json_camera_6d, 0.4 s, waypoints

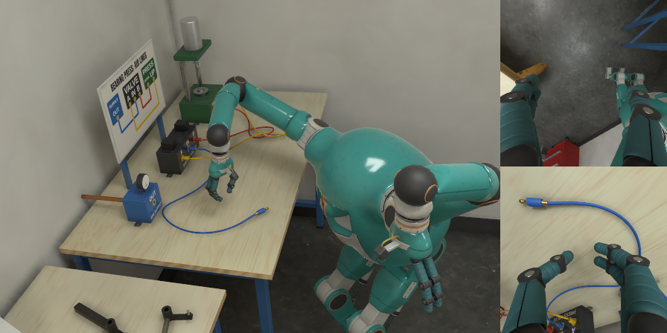R -89 88 1781, 4 78 62, -77 42 -48, 30, tips 0 -24 146, 12 24 147, -12 23 147. L 309 225 1048, 10 82 56, -47 -46 75, 126, tips 0 75 145, 12 -74 147, -12 -74 147. Base. Camera 1989, -10 -82 -56
{"right": {"position": [-0.089, 0.088, 1.781], "rotation": [0.638, 0.454, -0.622, -0.769, 0.421, -0.481], "gripper": 0.030, "thumb": [0.000, -0.024, 0.146], "index": [0.012, 0.024, 0.147], "middle": [-0.012, 0.023, 0.147]}, "left": {"position": [0.309, 0.225, 1.048], "rotation": [-0.876, 0.338, -0.343, -0.472, -0.460, 0.753], "gripper": 0.126, "thumb": [0.000, 0.075, 0.145], "index": [0.012, -0.074, 0.147], "middle": [-0.012, -0.074, 0.147]}, "base": [0.000, 0.000, 0.000]}

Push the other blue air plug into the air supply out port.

{"right": {"position": [-0.056, 0.086, 1.780], "rotation": [0.116, 0.619, -0.777, -0.989, 0.146, -0.032], "gripper": 0.030, "thumb": [0.000, -0.024, 0.146], "index": [0.012, 0.024, 0.147], "middle": [-0.012, 0.024, 0.147]}, "left": {"position": [0.309, 0.225, 1.048], "rotation": [-0.876, 0.338, -0.343, -0.472, -0.460, 0.752], "gripper": 0.126, "thumb": [0.000, 0.075, 0.145], "index": [0.012, -0.074, 0.147], "middle": [-0.012, -0.074, 0.147]}, "base": [0.000, 0.000, 0.000]}
